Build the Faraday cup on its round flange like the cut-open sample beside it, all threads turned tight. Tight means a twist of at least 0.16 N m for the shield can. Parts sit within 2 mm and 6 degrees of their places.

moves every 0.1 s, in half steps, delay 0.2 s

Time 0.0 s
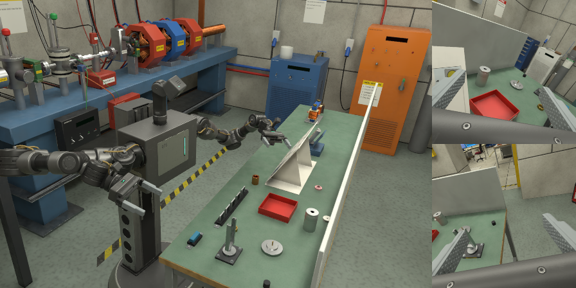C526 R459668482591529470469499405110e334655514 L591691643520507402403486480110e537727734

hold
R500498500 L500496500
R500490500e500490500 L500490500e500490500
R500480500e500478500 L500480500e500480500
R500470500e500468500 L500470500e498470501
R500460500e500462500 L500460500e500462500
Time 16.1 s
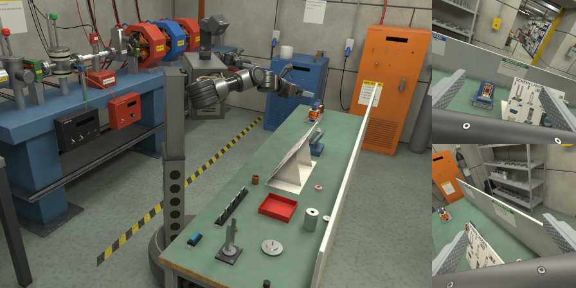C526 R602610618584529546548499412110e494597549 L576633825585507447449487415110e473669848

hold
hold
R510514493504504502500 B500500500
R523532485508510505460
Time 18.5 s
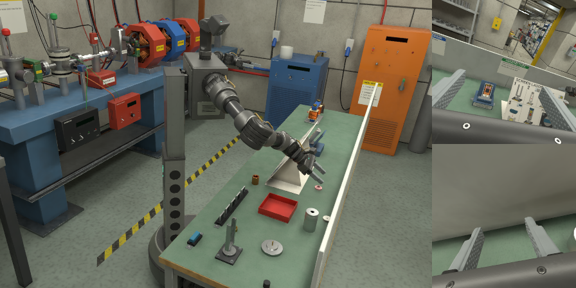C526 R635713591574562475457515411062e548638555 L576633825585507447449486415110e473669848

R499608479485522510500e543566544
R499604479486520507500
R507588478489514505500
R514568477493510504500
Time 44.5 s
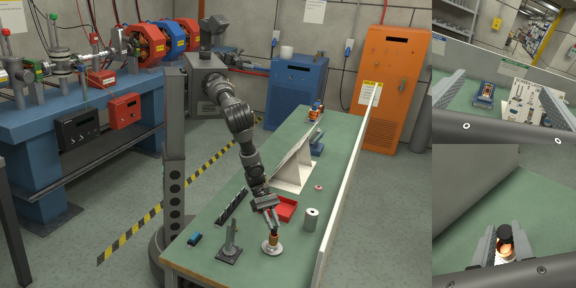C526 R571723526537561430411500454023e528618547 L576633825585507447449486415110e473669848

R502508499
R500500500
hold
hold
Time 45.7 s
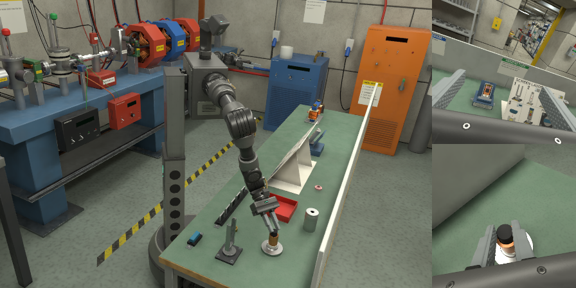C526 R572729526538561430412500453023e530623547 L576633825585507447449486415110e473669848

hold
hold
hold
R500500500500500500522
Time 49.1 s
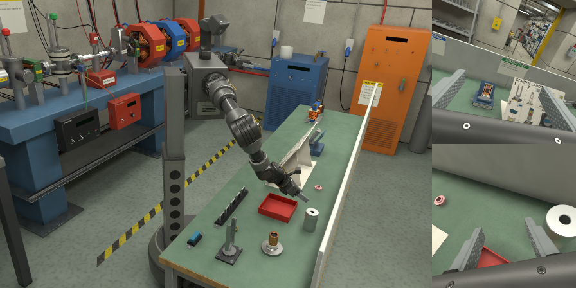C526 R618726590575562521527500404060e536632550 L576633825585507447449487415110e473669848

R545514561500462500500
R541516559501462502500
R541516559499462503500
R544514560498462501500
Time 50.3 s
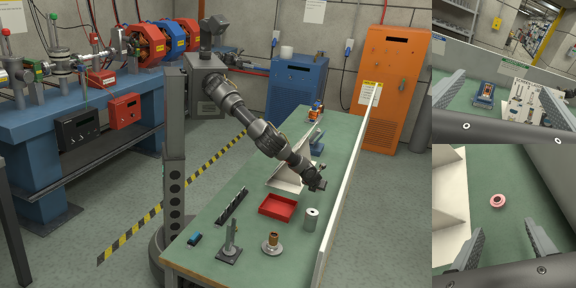C526 R644737627536564568589500454060e568651572 L576633825585507447449487415110e473669848

R530522550500476500500
R521522539498486501500
R511520528498494501500
R503512515
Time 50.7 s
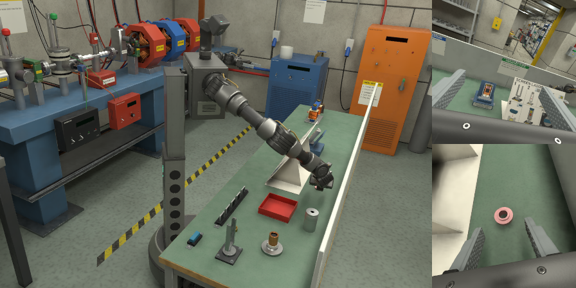C526 R650741638523564573596500470060e580656587 L577633825585507447449486415110e473669848

R501504504
hold
hold
R502508511
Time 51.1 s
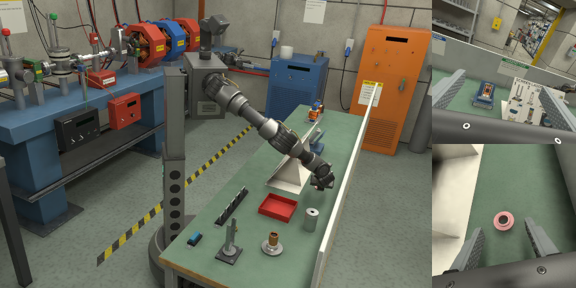C526 R651743639522565573596500471060e581657590 L576633825585507447449487415110e473669848

R504518521
R506526532
R507528533
R507524529
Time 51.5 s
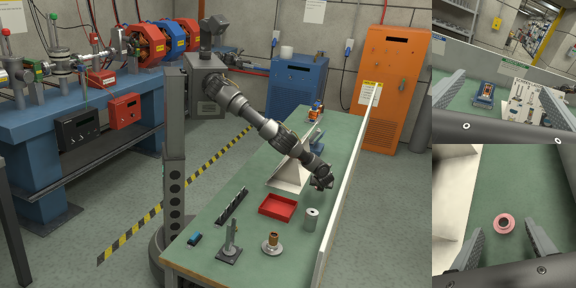C526 R652747644522565573596500471060e582660593 L576633825585507447449486415110e473669848

R505518518
R503510508
hold
hold
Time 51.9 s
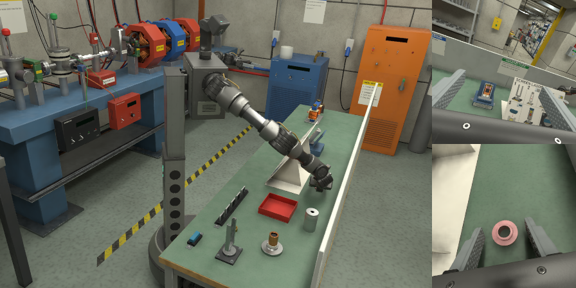C526 R653750648522564573596500471060e584663599 L576633825585507447449486415110e473669848

R500500500502500499467
hold
hold
R500498500
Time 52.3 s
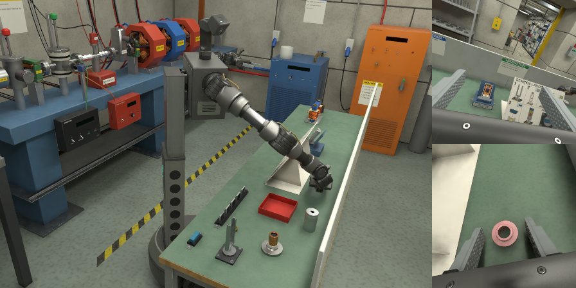C526 R653750648522564574596500471042e584663599 L576633825585507447449486415110e473669848

hold
hold
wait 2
R501480497500504500500
R503460493500508500500
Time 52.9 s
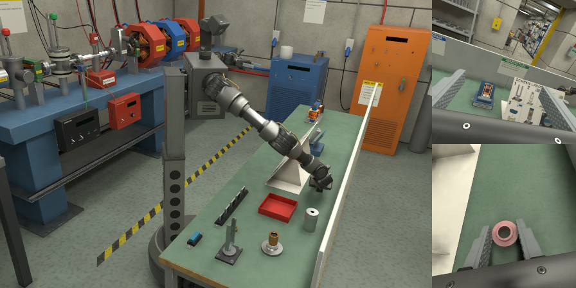C526 R653750648522564574596500471037e584663599 L576633825585507447449486415110e473669848

R508442471498516501500
R509434449498526501500
R510432431500534500500
R504438426502536499500
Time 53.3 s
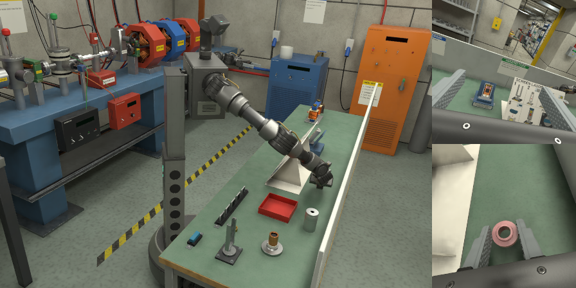C526 R654739642531565569591500460037e579656586 L576633825585507447448486415110e473669848

R499444422502538499500
R496450421500538500500
R488456419500538500500e447464441
R481462417502536499500e445460445
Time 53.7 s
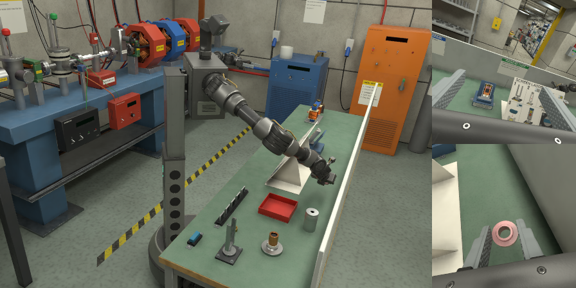C526 R654727626549565558577500436037e568648571 L576633825585507447448486415110e473669848

R471470412500536500500
R465476410500538500500
R461480411500538500500
R458484413501538497500
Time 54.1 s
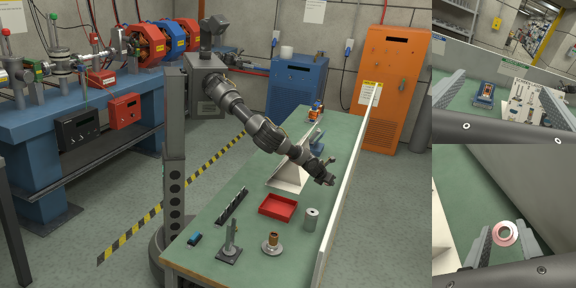C526 R650721610561565545560500420037e556640559 L576633825585507447448486415110e473669848

R453490414499538498500
R450494413500538500500
R449496414500536500500
R445500416500536500500
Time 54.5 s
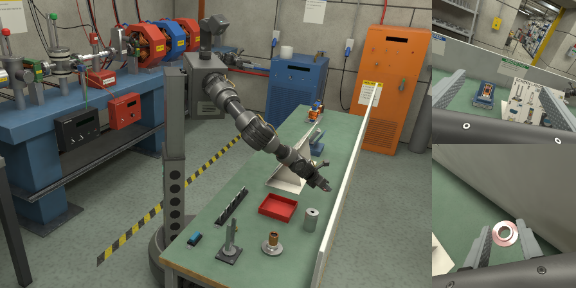C526 R640718591572564526535499406037e544633552 L576633825585507447448486415110e473669848

R444500417500538500500
R444500417500538500500
R444500417500538500500
R442500418500538500500
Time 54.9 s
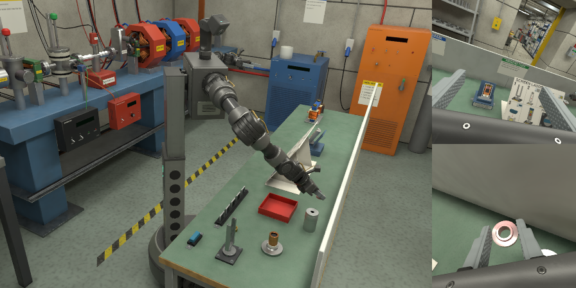C526 R627718571577564503504500400037e535626549 L576633825585507447448487415110e473669848

R439500421500538500500
R437500422499538498500
R434502424499538498500
R430502429500538500500
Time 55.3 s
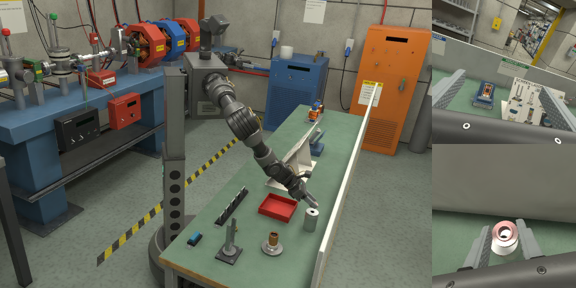C526 R616718556575564484480500402037e530621547 L576633825585507447449486415110e473669848

R425502432500538500500
R421504437500538500500
R416504445500538500500
R413506454498538501500
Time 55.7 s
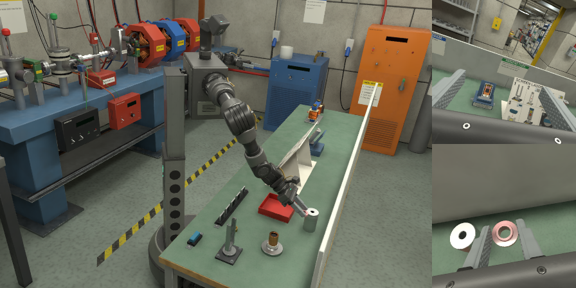C526 R601718541568564464454500411037e527616547 L576633825585507447449486415110e473669848

R410510461498536501500e486494497
R412514464500536500500
R425524470500530500500
R440536474500522500500
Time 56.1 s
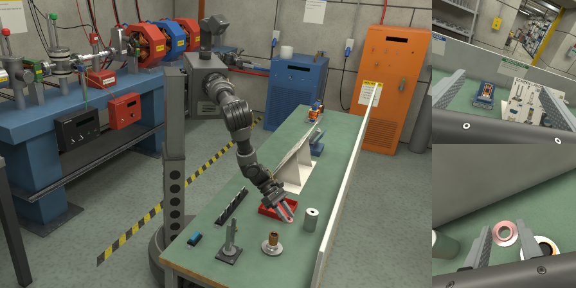C526 R580720530554564445429500430037e524614546 L576633825585507447448486415110e473669848

R469538482500514500500
R493532490
R502518496
hold
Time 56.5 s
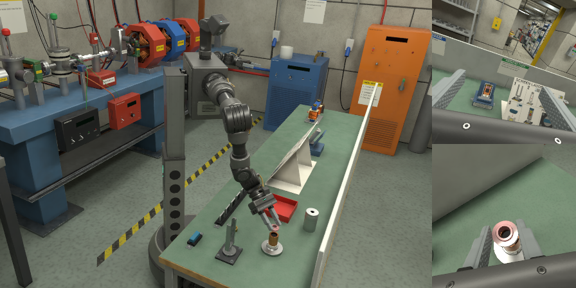C526 R572727526548564440422500438037e527619547 L576633825585507447449487415110e473669848

hold
hold
R494488506
R489480509
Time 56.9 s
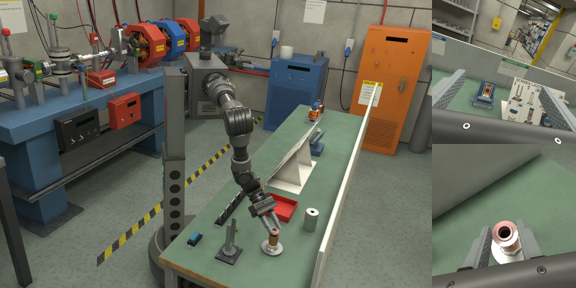C526 R572728526548564440422500438037e527620547 L576633825585507447449487415110e473669848

R487486509500502500500
R487500509
R492514503
R501520497
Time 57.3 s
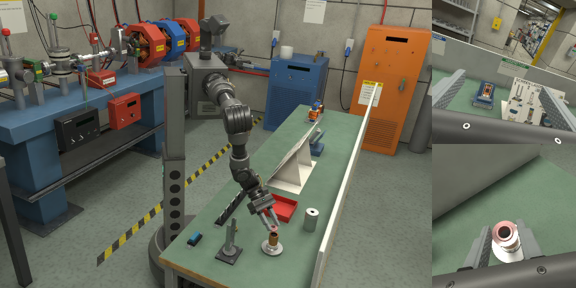C526 R570726528547564439421500439037e526618547 L576633825585507447449487415110e473669848

R503514498
hold
hold
hold
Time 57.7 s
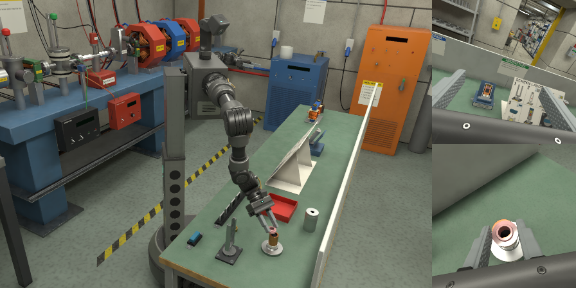C526 R570729527547564439421500439037e527621547 L577633824585507447449487415110e473669848

R500500500
R500500500
R495494508501504502500
R492486517501506502500
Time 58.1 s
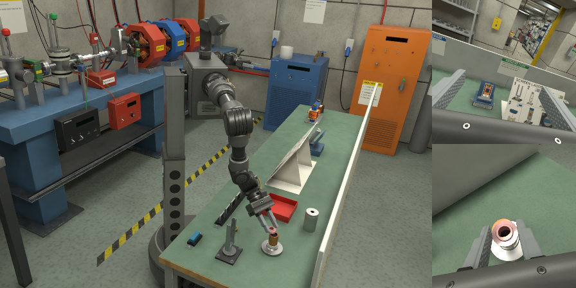C526 R570729528547564439421500439037e527621547 L576633825585507447449486415110e473669848

R488482525500512500500
R484484527500518500500
R487494520500520500500
R493504512500518500500
